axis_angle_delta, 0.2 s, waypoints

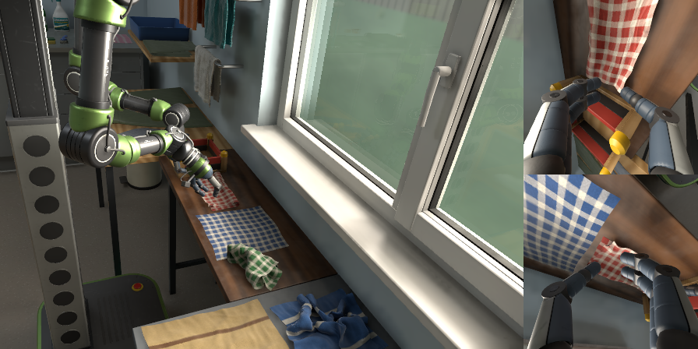R 374 -104 71, 38 12 -92, -59 80 -14, 28, tips 0 -23 145, 12 22 146, -12 22 146. L 375 75 72, 59 11 -80, -80 -6 -60, 27, tips 0 23 145, 12 -21 147, -12 -22 146. Base. Camera -39 -1247 822, 41 77 -48, 90 -42 10

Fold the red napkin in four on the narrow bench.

right position: 0.0 0.0 0.1; rotation: 0.49 0.75 -0.44 0.1; gripper: 2.8; thumb: 0.0 -0.1 0.1; index: 0.0 0.0 0.0; middle: 0.0 0.0 0.0
left position: 0.0 0.0 0.0; rotation: -0.94 0.33 0.07 0.1; gripper: 2.7; thumb: 0.0 0.0 -0.1; index: 0.0 0.0 0.0; middle: 0.0 -0.1 0.0
base: 0.0 0.0 0.0
